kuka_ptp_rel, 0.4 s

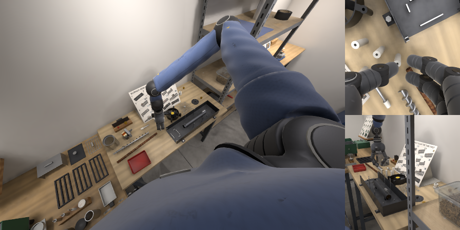R joints 91 31 -124 118 -59 -14 10, 578 -135 946, -1 0 -100, -96 29 1, 12, tips 0 -18 174, 15 16 176, -15 16 176. Torso joints 931. Base. Head -24 55. Camera 124 -37 1735, 52 -23 -82, -41 -91 0

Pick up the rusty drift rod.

PTP_REL {A1 -0.14, A2 0.06, A3 -0.08, A4 -0.07, A5 0.14, A6 -0.15, A7 -0.15}
GRIP(22.1)
